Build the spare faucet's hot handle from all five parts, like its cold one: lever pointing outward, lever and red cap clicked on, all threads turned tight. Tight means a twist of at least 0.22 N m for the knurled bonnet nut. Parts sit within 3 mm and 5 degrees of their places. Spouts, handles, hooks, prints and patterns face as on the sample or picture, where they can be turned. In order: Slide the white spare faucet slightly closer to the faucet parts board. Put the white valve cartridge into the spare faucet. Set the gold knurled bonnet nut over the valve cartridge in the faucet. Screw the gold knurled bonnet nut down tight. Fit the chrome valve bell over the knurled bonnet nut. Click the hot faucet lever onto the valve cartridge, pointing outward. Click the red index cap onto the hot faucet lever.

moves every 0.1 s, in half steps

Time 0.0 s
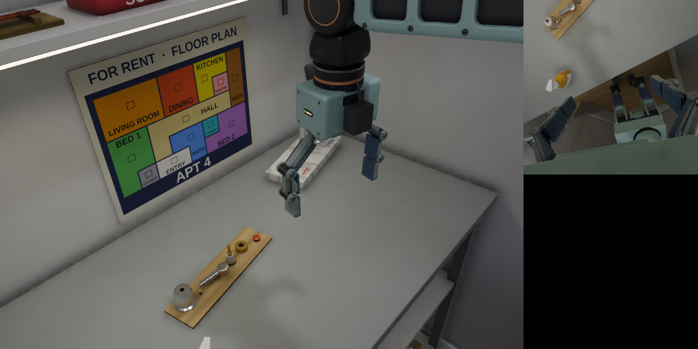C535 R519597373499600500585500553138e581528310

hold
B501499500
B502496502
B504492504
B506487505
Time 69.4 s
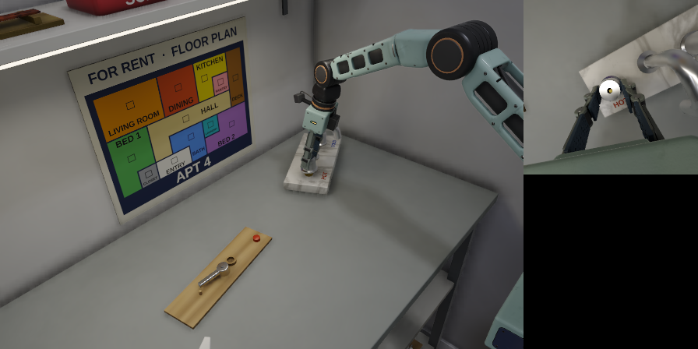C535 R524666507481598511550500587040e585566433

R499504496
R501504494
hold
R499504494
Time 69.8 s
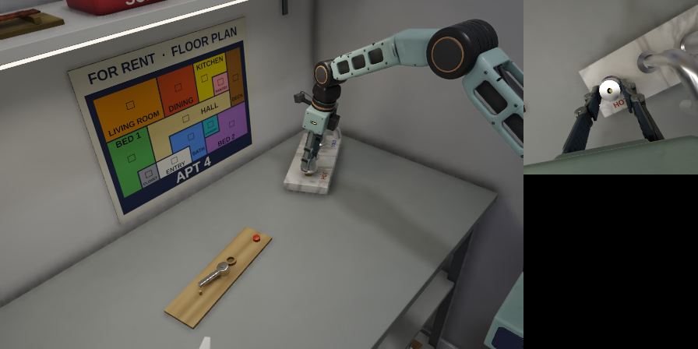C535 R524666507481598512550499587040e585565432

R497502494
R495502495
R493504497
R492504499
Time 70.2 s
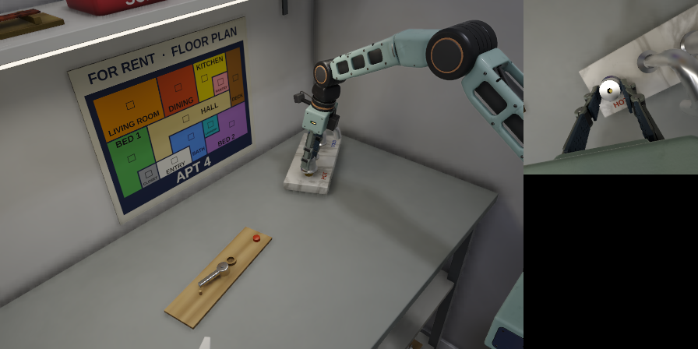C535 R524666507482598511550499587040e585566433

R492504501
hold
R494504503
R496504503
R498504502
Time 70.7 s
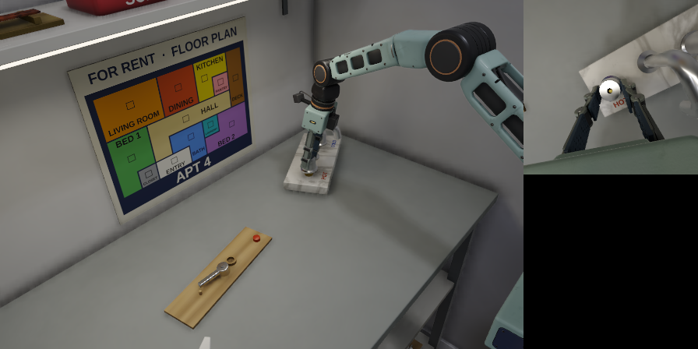C535 R524666507482598510550500587040e585567433

R500504500
R502504500
R502504498
R501502496
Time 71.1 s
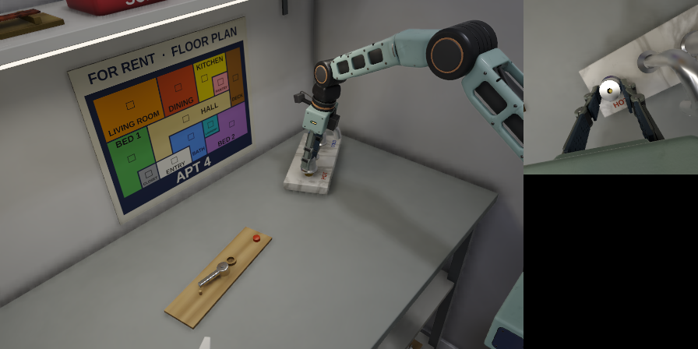C535 R524666507481598511550500587040e585566433

R501504494
R499506496
R498506498
R498506498
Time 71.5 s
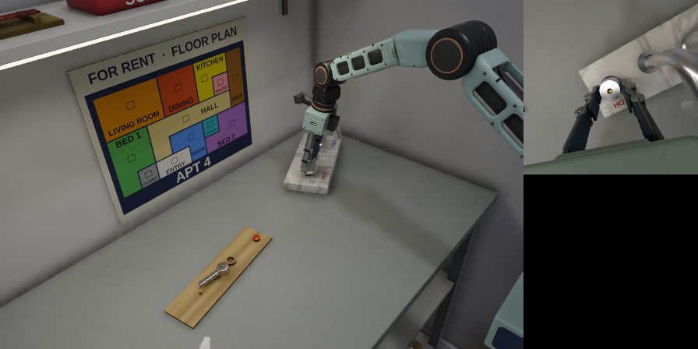C535 R524667507481598511550500587040e585566433

hold
hold
R498510498
R498518498
R498518498
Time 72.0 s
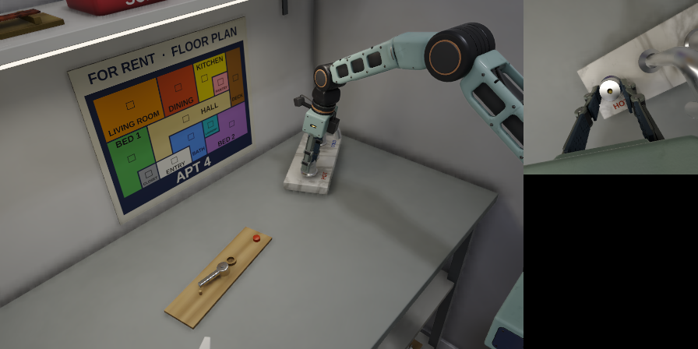C535 R524669507482598511550500587040e585567433

R498512500500500500512
R498506500
hold
hold
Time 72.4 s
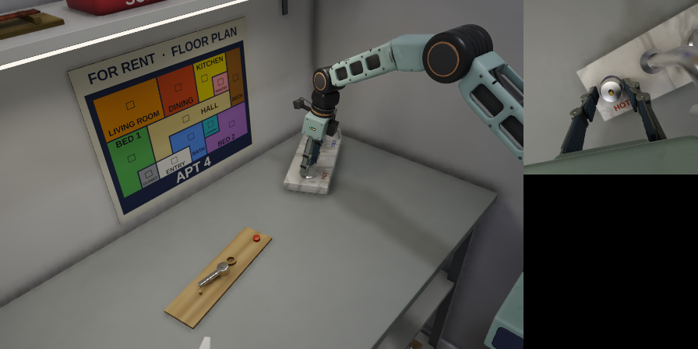C535 R524671507482598511550500587052e584568434

hold
hold
R500484500
R500468500
R500454500
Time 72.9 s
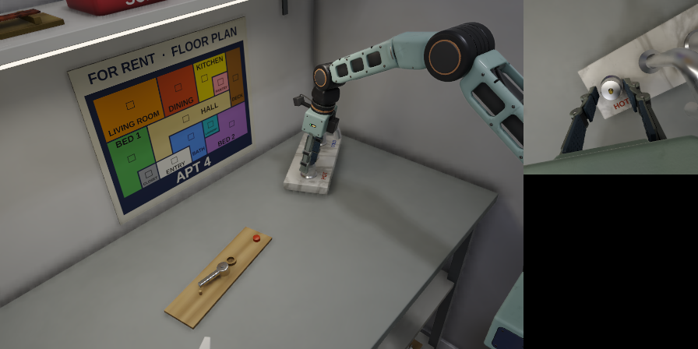C535 R524667507482598511550500587052e585566433

R497450496500502500486
R484440477498514498500
R467436451495528497500
R451448431495536497500
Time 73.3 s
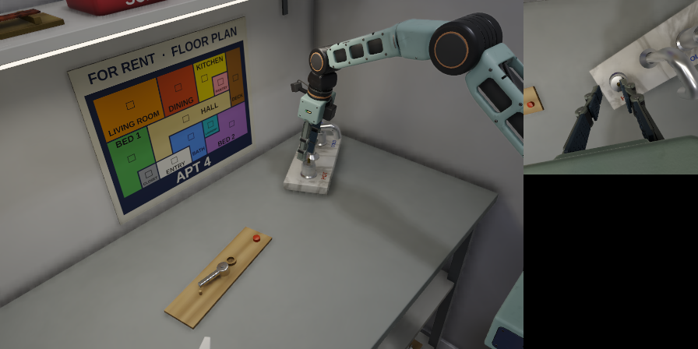C535 R521655501484598511558501581039e583561427

R443464417495540497500
R439482409495542497500
R439496409496540499500
R437506410496540499500
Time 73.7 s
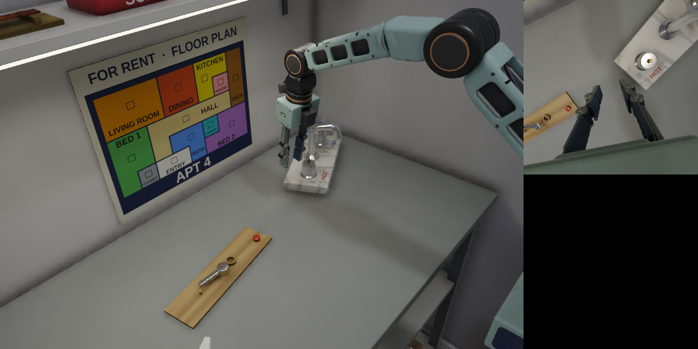C535 R508650483488599512580502560038e576557415

R437512408496540499500
R437518408497540496500
R439522409497540496500
R438524414498540498500
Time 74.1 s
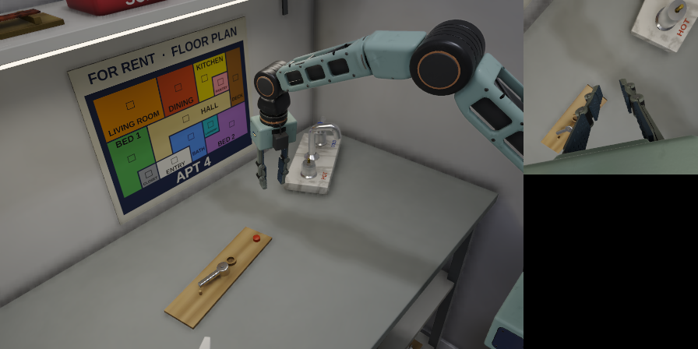C535 R494654463494599512594502534038e566559404

R438526412498540500500
R440530411500540500500
R442532413500540498500
R440534413500540498500
